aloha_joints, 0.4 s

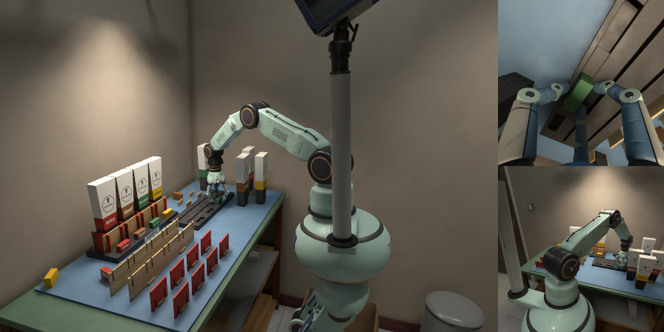R joints 27 59 67 1 52 -27, 536 -287 50, -7 0 -100, 100 -1 -7, 41, tips 0 -29 147, 24 15 147, -25 15 147. Torso joints 303. Base. Camera -99 1122 693, 31 -91 -29, -95 -32 1
[0.464, 1.028, 1.176, 0.019, 0.911, -0.467, 0.29, 0.000, -0.029, 0.147, 0.024, 0.015, 0.147, -0.025, 0.015, 0.147, 0.303, 0.000, 0.000, 0.000]

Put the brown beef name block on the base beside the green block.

[0.465, 0.986, 1.192, 0.018, 0.937, -0.464, 0.36, 0.000, -0.034, 0.147, 0.030, 0.017, 0.147, -0.029, 0.017, 0.147, 0.303, 0.000, 0.000, 0.000]
